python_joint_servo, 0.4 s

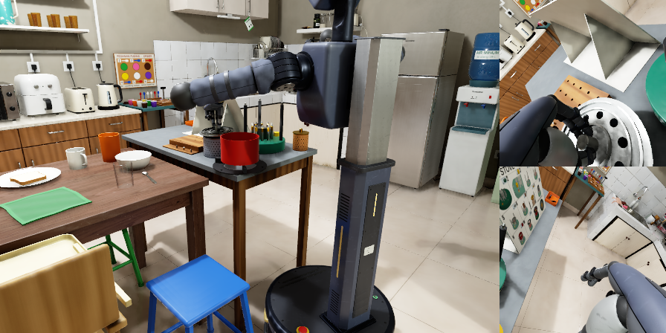R joints 109 61 -87 117 -104 82 -122, 516 -238 1133, 0 0 -100, 100 0 0, 95, tips 15 -8 124, 24 102 126, 7 101 125, -10 40 66, -22 39 60. L joints 62 59 -67 113 48 -69 52, 551 250 938, 0 0 -100, -100 5 0, 15, tips 15 -30 124, 24 -58 125, 7 -60 126, -10 -41 61, -21 -40 55. Torso joints 698. Base. Camera -848 843 1248, 83 -45 -32, -48 -88 0
right.servo_j([1.897, 1.058, -1.526, 2.051, -1.817, 1.434, -2.135])
right.gripper.move(0.095)
right.move_thumb(0.015, -0.008, 0.124)
right.move_index(0.024, 0.102, 0.126)
right.move_middle(0.007, 0.101, 0.125)
right.move_ring(-0.010, 0.040, 0.066)
right.move_little(-0.022, 0.039, 0.060)
left.servo_j([1.082, 1.033, -1.176, 1.976, 0.843, -1.213, 0.910])
left.gripper.move(0.015)
left.move_thumb(0.015, -0.030, 0.124)
left.move_index(0.024, -0.058, 0.125)
left.move_middle(0.007, -0.060, 0.126)
left.move_ring(-0.010, -0.041, 0.061)
left.move_little(-0.021, -0.040, 0.055)
torso.move(0.698)
base.move(0.000, 0.000, 0.000)

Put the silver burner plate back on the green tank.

right.servo_j([1.897, 1.059, -1.525, 2.052, -1.817, 1.434, -2.135])
right.gripper.move(0.094)
right.move_index(0.024, 0.101, 0.126)
right.move_ring(-0.010, 0.040, 0.065)
right.move_little(-0.021, 0.039, 0.059)
left.servo_j([1.119, 1.037, -1.150, 1.991, 0.888, -1.259, 0.893])
left.gripper.move(0.000)
left.move_thumb(0.016, -0.047, 0.119)
left.move_index(0.023, -0.051, 0.123)
left.move_middle(0.006, -0.050, 0.121)
left.move_ring(-0.010, -0.042, 0.057)
left.move_little(-0.021, -0.040, 0.052)
